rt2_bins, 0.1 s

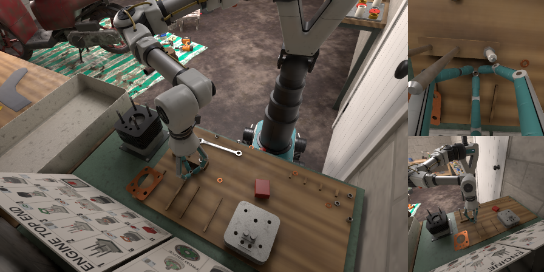R 529 -264 25, 0 0 -100, 59 80 0, 11, tips 0 -12 200, 10 6 200, -11 6 199. Base. Camera 846 -64 662, -57 -25 -78, -32 94 -7

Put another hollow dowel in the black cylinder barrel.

0 128 128 128 128 128 128 255 128 132 126 123 125 126 133 125 126 128 128 128
